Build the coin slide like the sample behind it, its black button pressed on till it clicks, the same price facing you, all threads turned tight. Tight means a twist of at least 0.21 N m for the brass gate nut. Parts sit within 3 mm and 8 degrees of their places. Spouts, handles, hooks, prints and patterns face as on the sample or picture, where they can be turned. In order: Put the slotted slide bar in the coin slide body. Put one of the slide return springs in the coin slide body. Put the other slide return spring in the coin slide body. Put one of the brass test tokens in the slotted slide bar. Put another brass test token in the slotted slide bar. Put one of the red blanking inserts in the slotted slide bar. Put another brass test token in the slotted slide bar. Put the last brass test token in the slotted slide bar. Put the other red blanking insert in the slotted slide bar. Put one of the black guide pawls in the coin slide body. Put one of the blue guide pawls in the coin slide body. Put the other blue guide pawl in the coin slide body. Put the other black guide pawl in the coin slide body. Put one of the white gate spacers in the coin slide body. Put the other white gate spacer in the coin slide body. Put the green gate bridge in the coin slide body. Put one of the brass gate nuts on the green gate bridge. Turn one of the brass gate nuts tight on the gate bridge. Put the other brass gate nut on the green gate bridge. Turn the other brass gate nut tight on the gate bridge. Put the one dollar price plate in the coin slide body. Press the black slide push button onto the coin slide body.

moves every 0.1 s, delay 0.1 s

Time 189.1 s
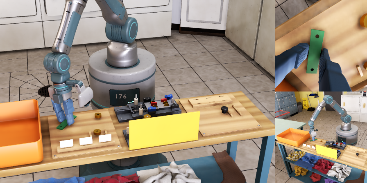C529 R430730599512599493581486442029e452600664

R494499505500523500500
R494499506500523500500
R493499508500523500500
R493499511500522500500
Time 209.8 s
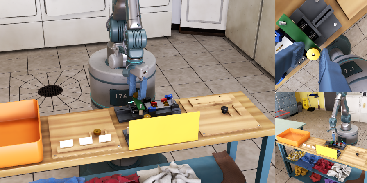C529 R493717633495600506423493563038e486581690

R500499496500467501500
hold
hold
hold
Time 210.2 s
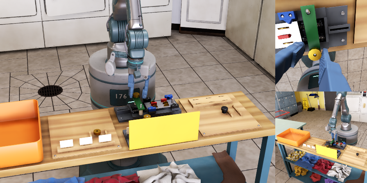C529 R492717631493600503402493518038e486581690

R500498501499500500462
hold
R500499501
hold
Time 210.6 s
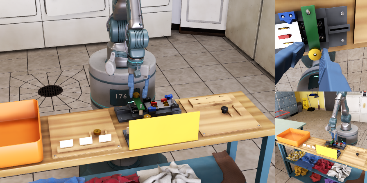C529 R492717631493600502402493519034e486581691

hold
hold
hold
R500499501
R501499502500513499500
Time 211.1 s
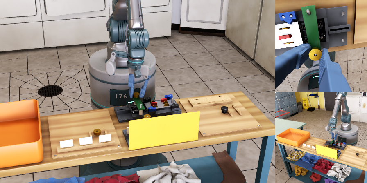C529 R493717631493600502402493519025e487581691

R502499504500535499500
R503499505500551500500
R504499505500556500500
R505499504500556500500
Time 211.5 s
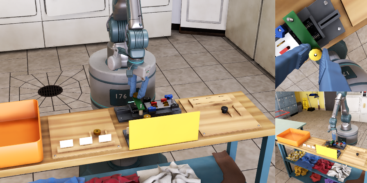C529 R494717633495600505427493568025e486581690

R506499503500556500500
R506499502500556499500
R506499501500556499500
R506499500500556500500
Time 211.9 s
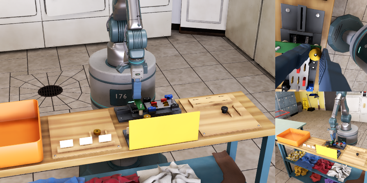C529 R496717634500600507502493600025e486581690

R506499499500556500500
R505499498500556500500
R504499497500556499500
R503499496500555499500
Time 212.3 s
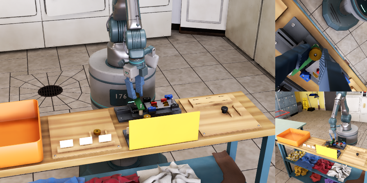C529 R499717632505600505576493564025e486581690

R502499496500556500500
R501499495500556500500
R499499495500556500500
R498499496499556500500
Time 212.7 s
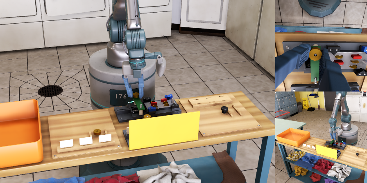C529 R499717630507600500599494486025e486581691

R497499496499556500500
R496499497500556500500
R496499498500556500500
R496499499500548500500
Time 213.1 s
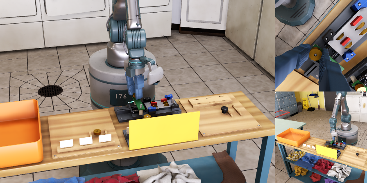C529 R498717627503600495555494417025e486581691

R497499500499533500500
R498499501499522500500
R499499501500518500500
R499499501500518500500
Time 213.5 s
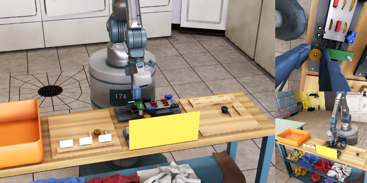C529 R496717627500600494507494400025e486581691

R499499501500519500500
R498499502500527500500
R497499503500541500500
R496499504500552500500
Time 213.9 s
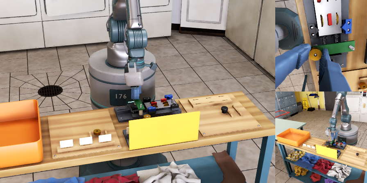C529 R495717627498600494473494404025e486581691

R496499505500556500500
R497499504500543500500
R499499503500521500500
hold
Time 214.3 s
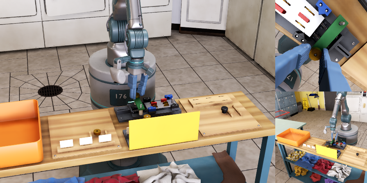C529 R493717629494600497418494443025e486581691

hold
R500499500500500500513
R499499499500496500500
R500499496500476500500
R502499493500455500500
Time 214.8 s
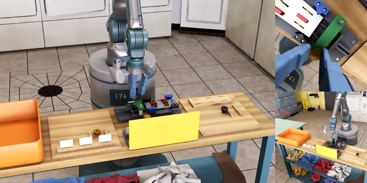C529 R493717628494600497418494443026e486581691

R505499495500446500500
R507499497499444500500
R508499499499444500500
R509499501500444500500
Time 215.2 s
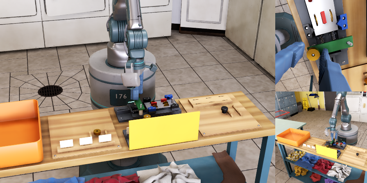C529 R496718626499600494490494401038e486581690

R509499503500444500500
R508499505500444499500
R506499507500444499500
R505499507500444500500
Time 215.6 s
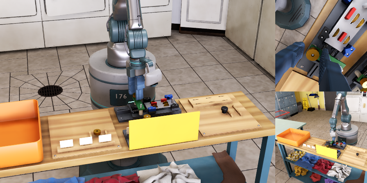C529 R499718627504600495559494420038e486581690

R504499508500444500500
R503499509500444500500
R500499510500444500500
R499499510500444500500
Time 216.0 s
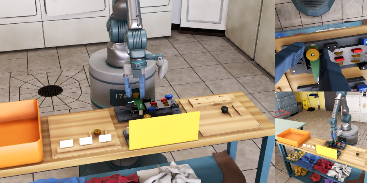C529 R501718630507600499599493491038e486581691

R497499509501444500500
R495499508501444500500
R493499507500444500500
R493499506500444500500
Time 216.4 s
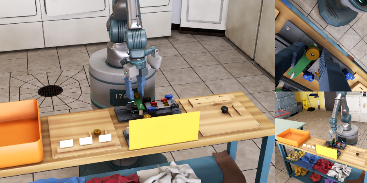C529 R500718633505600505573492568038e486581690

R492498504500444501500
R491499502500444501500
R491499501500444500500
R491499499500444500500
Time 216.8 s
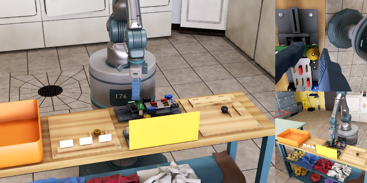C529 R496717635500600507497493600038e486581691

R492499497500444500500
R493499495500444500500
R496499494499444500500
R499499493499448500500
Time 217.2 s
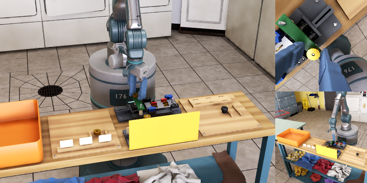C529 R493718633495600506423493563038e486581690

R500499496500468501500
R500499499500489501500
hold
hold
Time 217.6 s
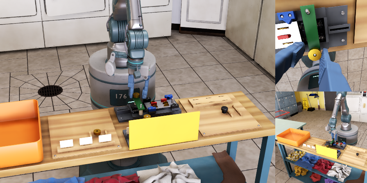C529 R492718631493600503402493519038e487581690

R500499501499500500462
hold
hold
hold
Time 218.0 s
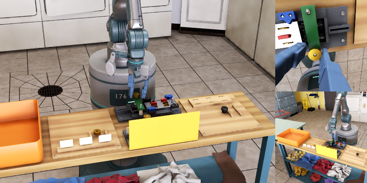C529 R493718631493600502402493518026e487581690

hold
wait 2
R500498501
R501498502500513499500
R502498504500536499500
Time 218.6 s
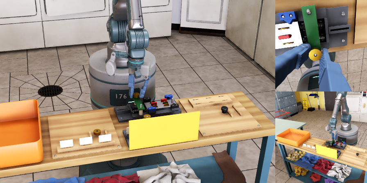C529 R493718631493600502402493521025e487581690

R503498505500551500500
R504498505500555500500
R505498504500556500500
R506498503500556500500
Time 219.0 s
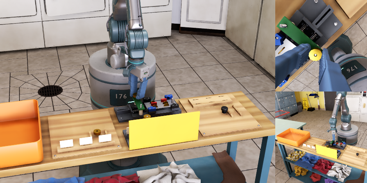C529 R494718633496600506442493581025e486581690

R506498502500556499500
R506498501500556499500
R506498500500556500500
R506498499500556500500
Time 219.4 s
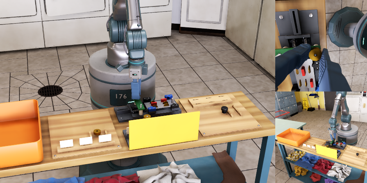C529 R497718634501600507523493597025e486581690

R505498497500556499500
R504498497500556499500
R503498496500556499500
R502498495500556500500
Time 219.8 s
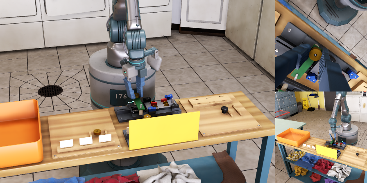C529 R499718632506600504588493547025e486581690

R501498495500556500500
R499498495499556500500
R498498496499556500500
R497498496499556500500
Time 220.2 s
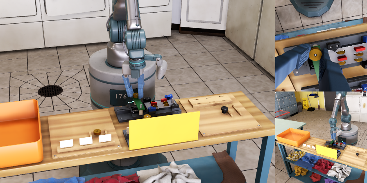C529 R499718629506600499594494465025e486581690

R497498498500547500500
R498498499499532500500
R499498500499523500500
R499498501500519500500
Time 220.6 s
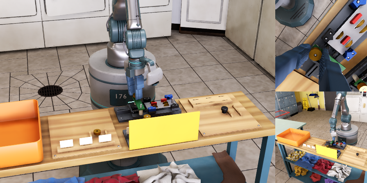C529 R498718628503600495557494418025e486581691

R499498501500518500500
R499498501500518500500
R498498501500527500500
R496498501500542500500
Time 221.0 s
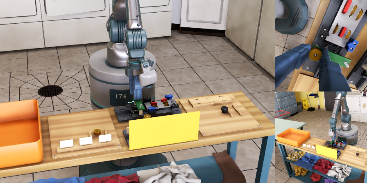C529 R497718627501600494530494405025e486581691

R495498502500552500500
R495498503500556500500
R496498503500548500500
R498498503500533500500
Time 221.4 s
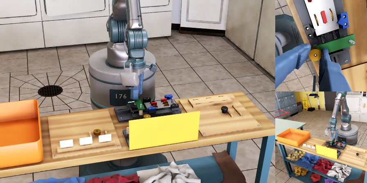C529 R494718627497600495456494411025e486581691

R499498502500522500500
R500498502500518500500
R500498502500518500500
R500499502500519500500
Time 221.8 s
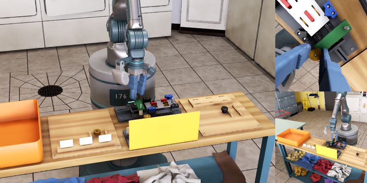C529 R493718628495600496428494431025e486581691

R500499502500514500500
R500498501500506500500
hold
hold
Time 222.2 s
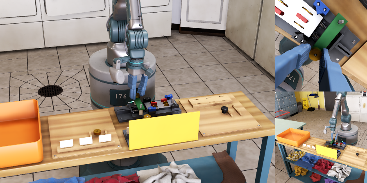C529 R493718629494600497417494444025e486581690

R500498500500500500513
R499498499500496500500
R500498496499476500500
R502498493499455500500
R505499495500446500500
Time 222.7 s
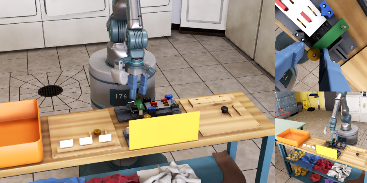C529 R493718627495600496433494426038e486581690

R507500497500444500500
R508499499500444500500
R509499502500444500500
R509499503500444500500
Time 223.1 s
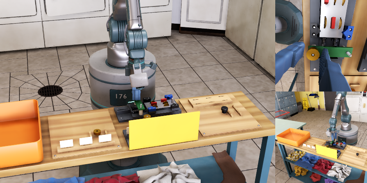C529 R497718626500600494510494401038e486581690

R508499505500444500500
R507499506500444499500
R505499507500444499500
R503499508500444500500
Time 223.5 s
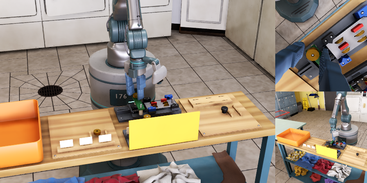C529 R500718628505600497581494442038e486581690

R502499510500444500500
R501499510500444500500
R499499509500444500500
R497499509501444500500
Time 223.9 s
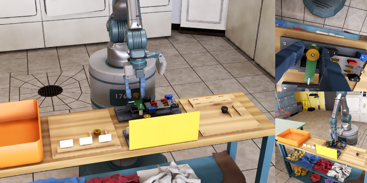C529 R501718631507600501597493522038e486581691

R495499509501444500500
R494499507500444500500
R493499506500444500500
R492499504500444500500
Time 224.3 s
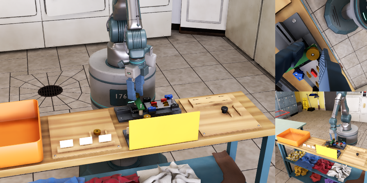C529 R498718635503600507538493592038e486581691

R491499502500444500500
R491499500500444501500
R491499499500444501500
R492499497500444500500
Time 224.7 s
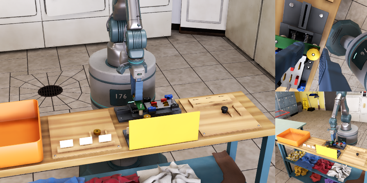C529 R495718635498600507466493594038e486581690

R493498496500444500500
R496498494499444500500
R499499493499448500500
R500499496500468501500
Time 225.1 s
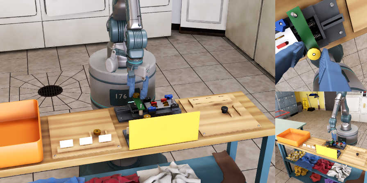C529 R492718632494600503407493537038e486581690

R500499499500489501500
hold
hold
R500499501500500500462
hold
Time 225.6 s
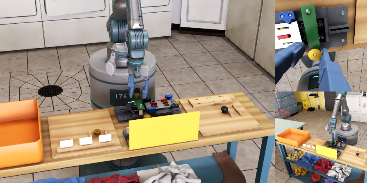C529 R492718631493600502402493519038e487581690

hold
hold
hold
hold
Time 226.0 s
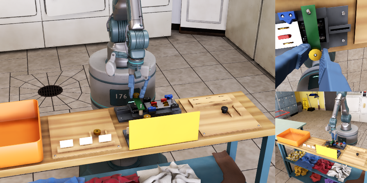C529 R493718631493600503402492518025e487581690

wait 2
R501499501499504499500
R502499503499524499500
R503499505500545500500
R504499505500554500500
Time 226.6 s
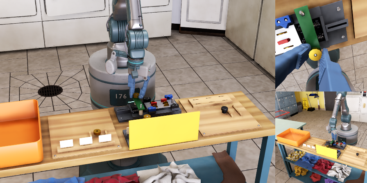C529 R493718632494600504414493551025e487581690

R505499505500556500500
R505499504500556500500
R506499503500556499500
R506499501500556499500
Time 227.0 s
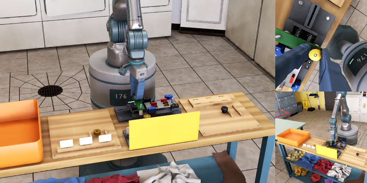C529 R495718634498600507471493595025e487581690

R506499500500556500500
R506499499500556500500
R505499498500556499500
R504499497500556499500
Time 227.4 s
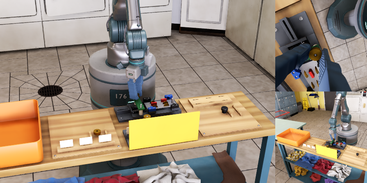C529 R498718633503600506552493585025e486581690

R504499496500556499500
R502499496500556499500
R501499495500556499500
R500499495500556500500
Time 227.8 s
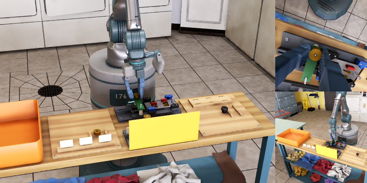C529 R499718630506600501600494507025e486581690

R499499496500556500500
R498499496499556500500
R497499497499556500500
R496498498499556500500
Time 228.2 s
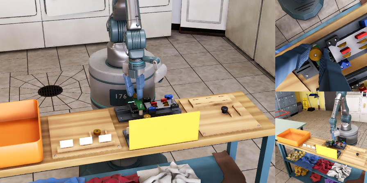C529 R498718628504600496571494430025e486581690

R496498499499554500500
R497498500499541500500
R498498501499526500500
R499499501499519500500
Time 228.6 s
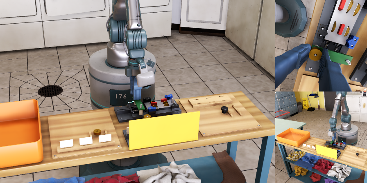C529 R496718627501600494518494402025e486581691

R499499501500519500500
R499499501500519500500
R499499501499521500500
R497499502500534500500
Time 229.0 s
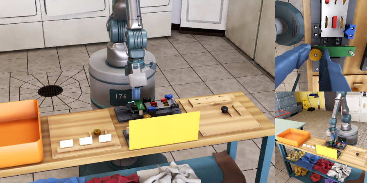C529 R496718627499600494492494400025e486581691

R496499503500548500500
R496499504500554500500
R497499505500552500500
R499499504500533500500
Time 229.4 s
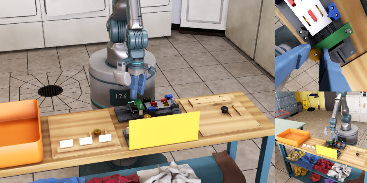C529 R494718628495600496430494429025e486581690

R500499502
hold
hold
R500498500500500500513
R499499498500496500500
